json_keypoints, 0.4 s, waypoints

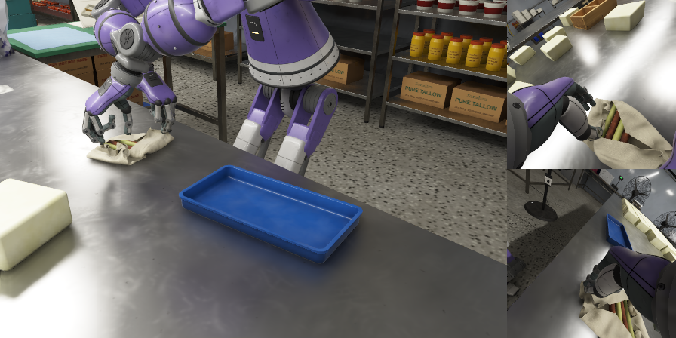R 362 15 34, 0 1 -100, 1 100 1, 0, tips 16 40 125, 23 48 125, 8 47 125, -10 43 55. L 504 21 61, -19 -9 -98, -91 39 14, 44, tips 15 -17 124, 24 -77 125, 6 -76 125, -10 -40 66. Base. Camera 944 931 466, -62 -64 -46, -72 69 0
{"right": {"points": [362.4, 13.6, 153.8, 362.2, 5.1, 33.7, 362.3, 25.1, 33.9], "thumb": [16.0, 40.3, 124.6], "index": [22.6, 48.0, 125.0], "middle": [7.6, 47.4, 124.9], "ring": [-10.1, 43.1, 55.5]}, "left": {"points": [526.5, 31.7, 178.8, 474.3, 33.8, 66.1, 532.8, 8.8, 56.8], "thumb": [15.2, -16.9, 124.2], "index": [23.8, -76.5, 125.5], "middle": [6.2, -75.9, 125.3], "ring": [-9.9, -40.5, 65.9]}, "base": [0.0, 0.0, 0.000]}

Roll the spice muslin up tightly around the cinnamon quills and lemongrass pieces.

{"right": {"points": [362.2, 13.5, 153.1, 361.9, 4.9, 33.0, 362.0, 24.9, 33.2], "thumb": [17.5, 60.8, 116.4], "index": [20.6, 40.2, 121.7], "middle": [5.3, 39.2, 120.5], "ring": [-10.1, 42.5, 56.0]}, "left": {"points": [521.6, 38.4, 175.3, 464.2, 28.4, 65.6, 526.0, 16.7, 53.1], "thumb": [14.6, -16.8, 124.3], "index": [23.7, -76.6, 125.5], "middle": [6.6, -75.9, 125.6], "ring": [-9.9, -40.5, 66.0]}}
